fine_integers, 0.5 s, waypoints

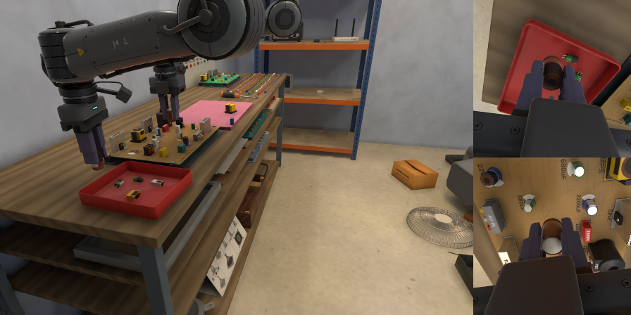R 353 -137 858, 0 0 -100, 100 7 0, 23. L 364 195 865, 0 0 -100, 19 -98 0, 24. Base. Camera -104 671 1127, 26 -87 -43, -96 -27 -3
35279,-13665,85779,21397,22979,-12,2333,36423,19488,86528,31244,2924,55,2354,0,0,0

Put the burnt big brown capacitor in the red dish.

37135,-9238,85782,25848,17643,333,0,26693,19987,83630,31247,2926,55,0,1,12,0
